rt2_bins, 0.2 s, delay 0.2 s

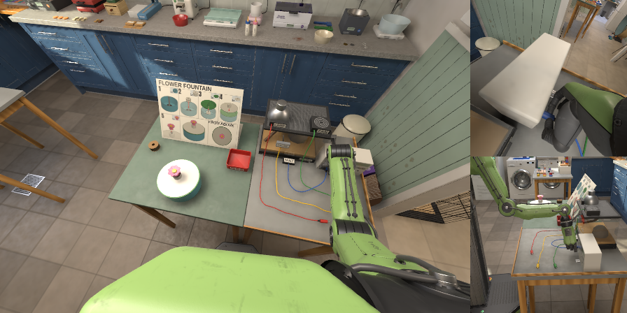R 536 -374 30, 25 28 -93, -11 -94 -32, 0, tips 17 36 105, 20 58 108, 7 45 63, -10 43 56. Base. Camera 117 6 745, 54 5 -84, 10 -100 0

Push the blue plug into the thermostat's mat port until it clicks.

0 127 129 128 128 129 127 239 128 124 128 128 130 128 128 128 128 128 128 128 128 128 128
